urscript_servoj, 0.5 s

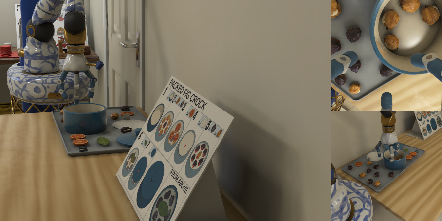R joints -42 31 -37 112 26 45 57, 474 87 904, 0 0 -100, 39 -92 0, 82, tips 0 -55 147, 41 24 147, -39 22 146. Torso joints 527. Base. Camera 2337 -142 1341, -93 27 -25, 28 96 1
servoj([-0.7277, 0.5408, -0.6442, 1.9603, 0.4505, 0.7857, 0.9941])
rq_move(109)
set_thumb([0.000, -0.055, 0.147])
set_index([0.041, 0.024, 0.147])
set_middle([-0.039, 0.022, 0.146])
set_torso([0.527])
set_base([0.000, 0.000, 0.0000])

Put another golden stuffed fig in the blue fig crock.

servoj([-0.5746, 0.3911, -0.4308, 2.1288, 0.2638, 0.6732, 0.0805])
rq_move(172)
set_thumb([0.000, -0.034, 0.147])
set_index([0.024, 0.014, 0.147])
set_middle([-0.026, 0.015, 0.146])
